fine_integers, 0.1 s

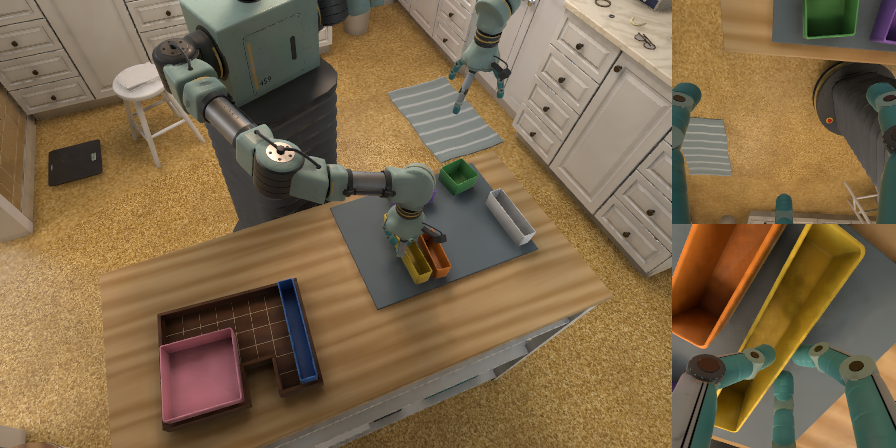R 584 -3 58, 0 0 -100, -32 -95 0, 17, tips 0 -17 147, 14 8 146, -14 8 146. L 424 401 224, 0 0 -100, 26 -97 0, 142, tips 0 82 147, 71 -41 147, -71 -41 147. Base. Camera 886 -466 945, -43 36 -83, 65 76 -1
58405,-335,5817,30950,-5111,30,1733,0,-1690,14660,1446,814,14627,-1443,799,14626,42415,40076,22363,-31143,-4098,-45,14210,0,8200,14657,7109,-4103,14653,-7109,-4104,14653,0,0,0

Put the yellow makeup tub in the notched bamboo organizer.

58405,-384,5827,30951,-5107,32,1600,0,-1489,14662,1376,800,14601,-1310,754,14633,42409,40077,22362,-31145,-4097,-43,14210,0,8202,14656,7111,-4104,14652,-7109,-4105,14653,4,6,-2
